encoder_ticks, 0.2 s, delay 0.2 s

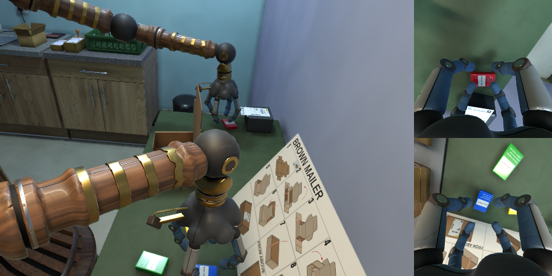R joints 60 72 -94 87 72 -86 -28, 712 -431 892, 0 0 -100, 55 83 0, 74, tips 0 -47 178, 46 0 178, 0 46 178, -46 0 178. L joints 26 66 -75 51 61 -83 -14, 883 265 852, 5 1 -100, -80 60 -4, 58, tips 0 39 179, 38 0 179, 0 -39 179, -39 0 179. Torso joints 383. Base. Camera 631 -798 1453, 15 82 -55, 99 -13 6
2734,2870,984,3043,2869,1071,1727,74,0,-47,178,46,0,178,0,46,178,-46,0,178,2345,2802,1191,2623,2745,1107,1885,58,0,39,179,38,0,179,0,-39,179,-39,0,179,383,0,0,2048

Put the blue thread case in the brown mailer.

2734,2870,952,3034,2874,1108,1544,78,0,-49,179,49,0,179,0,49,179,-49,0,179,2326,2791,1193,2579,2737,1137,1866,58,0,40,179,38,0,179,0,-38,179,-40,0,179,382,0,0,2048
